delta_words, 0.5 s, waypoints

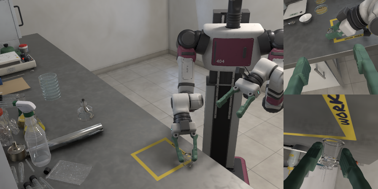R 122 666 760, 4 60 -80, 100 0 5, 29. L 288 543 872, -72 49 -49, -57 0 82, 76. Camera 1597, -3 47 88, 100 6 0

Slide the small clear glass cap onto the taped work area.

R left 1 down 6 away 1 tipaway 0 open 17 L right 0
